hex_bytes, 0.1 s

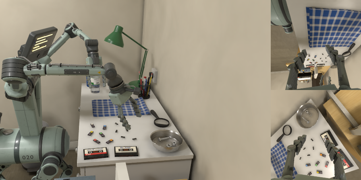R 13 497 938, 39 91 14, -54 35 -77, 70. L -195 497 1347, 19 90 -38, 90 -1 43, 70. Camera 641, 2 36 93, 100 -5 0

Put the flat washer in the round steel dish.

done
